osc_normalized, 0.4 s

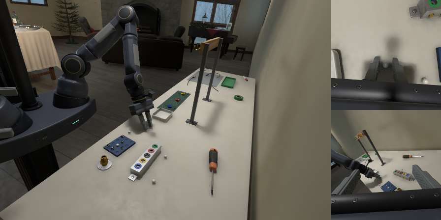R 362 -217 279, 57 82 -7, 75 -56 -35, 110. L 458 231 17, 46 -13 -88, -26 -97 0, 26. Camera 797 -365 493, -34 80 -49, 89 44 9

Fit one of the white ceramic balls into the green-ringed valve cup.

[0.000, 0.000, 0.000, 0.000, 0.000, 0.000, -1.00, 0.000, 0.000, 0.000, 0.000, 0.000, 0.000, 0.84]
